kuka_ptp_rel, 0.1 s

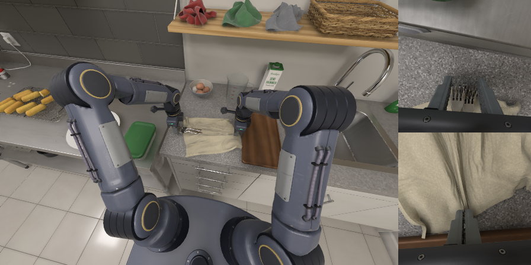R joints -30 48 -22 86 -3 53 106, 519 -87 22, 0 1 -100, 100 0 0, 2. L joints 5 35 7 97 -31 53 -64, 488 227 23, 0 0 -100, 99 11 0, 38. Torso joints 541. Base. Head 11 54. Camera 46 15 635, 58 12 -81, 20 -98 0

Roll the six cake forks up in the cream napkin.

R: GRIP(0.0)
L: PTP_REL {A1 0.36, A2 -0.26, A3 0.01, A4 0.04, A5 0.06, A6 0.08, A7 -0.44}
L: GRIP(32.3)
